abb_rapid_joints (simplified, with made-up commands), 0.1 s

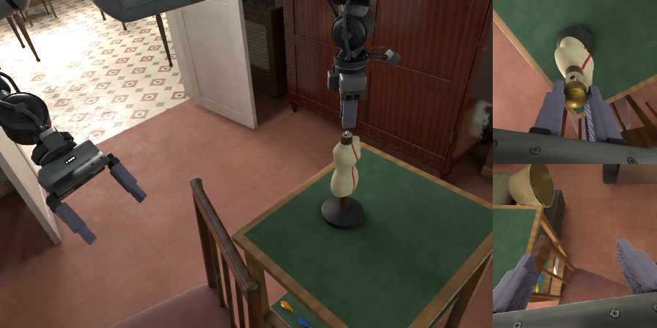R joints 16 68 -24 118 -44 -23 -98, 531 -304 390, 67 30 -68, 41 -91 0, 94. L joints 95 40 -113 100 -70 1 26, 482 232 325, 0 0 -100, 84 -55 0, 27. Torso joints 629. Base. Camera 1032 -280 820, -71 31 -63, 49 86 -12
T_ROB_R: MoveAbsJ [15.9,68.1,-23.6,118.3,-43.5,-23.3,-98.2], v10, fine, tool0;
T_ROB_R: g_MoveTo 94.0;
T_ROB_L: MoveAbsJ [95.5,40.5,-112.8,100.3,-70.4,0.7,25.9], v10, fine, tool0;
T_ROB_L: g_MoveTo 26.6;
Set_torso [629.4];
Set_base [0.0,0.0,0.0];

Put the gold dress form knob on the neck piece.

T_ROB_R: MoveAbsJ [15.7,68.0,-23.8,118.1,-43.1,-23.3,-98.6], v10, fine, tool0;
T_ROB_L: MoveAbsJ [94.3,39.7,-114.5,99.3,-67.9,-0.2,25.4], v150, fine, tool0;
T_ROB_L: g_MoveTo 12.5;
Set_torso [632.0];
Set_base [0.0,-0.1,0.0];
